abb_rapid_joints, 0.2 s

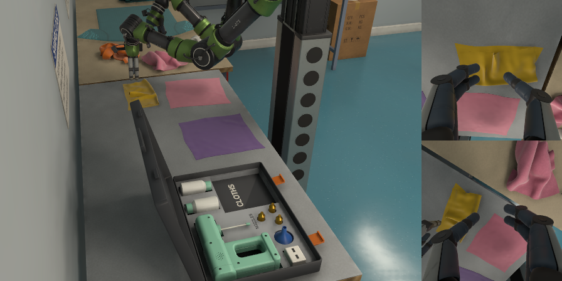R joints 38 0 130 39 -105 119, 418 -405 182, 11 -12 -99, -78 -62 -1, 42, tips 0 -30 146, 12 29 146, -12 29 146. L joints -43 35 68 26 -74 130, 527 -241 113, 6 3 -100, -1 -100 -3, 41, tips 0 30 146, 12 -29 147, -12 -29 147. Torso joints 648. Base. Camera 563 1454 884, -18 -81 -56, -98 22 0
T_ROB_R: MoveAbsJ [38.1,-0.5,129.9,39.0,-105.1,118.6], vmax, fine, tool0;
T_ROB_R: g_MoveTo 42.2;
T_ROB_R: Set_thumb [0.0,-30.2,145.7];
T_ROB_R: Set_index [11.5,29.1,146.5];
T_ROB_R: Set_middle [-11.5,29.1,146.4];
T_ROB_L: MoveAbsJ [-42.6,34.5,67.9,26.4,-74.1,130.0], vmax, fine, tool0;
T_ROB_L: g_MoveTo 41.2;
T_ROB_L: Set_thumb [0.0,29.6,145.6];
T_ROB_L: Set_index [11.5,-28.7,146.8];
T_ROB_L: Set_middle [-11.5,-28.8,146.8];
Set_torso [647.8];
Set_base [0.0,0.0,0.0];

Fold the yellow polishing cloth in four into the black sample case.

T_ROB_R: MoveAbsJ [35.9,-3.3,128.8,40.9,-104.5,109.3], vmax, fine, tool0;
T_ROB_R: g_MoveTo 42.3;
T_ROB_R: Set_thumb [0.0,-30.3,145.6];
T_ROB_R: Set_index [11.5,29.2,146.4];
T_ROB_R: Set_middle [-11.5,29.2,146.4];
T_ROB_L: MoveAbsJ [-42.3,36.5,62.7,26.9,-71.6,126.4], vmax, fine, tool0;
T_ROB_L: g_MoveTo 41.8;
T_ROB_L: Set_thumb [0.0,29.9,145.6];
T_ROB_L: Set_index [11.5,-29.2,147.0];
T_ROB_L: Set_middle [-11.5,-29.2,147.1];
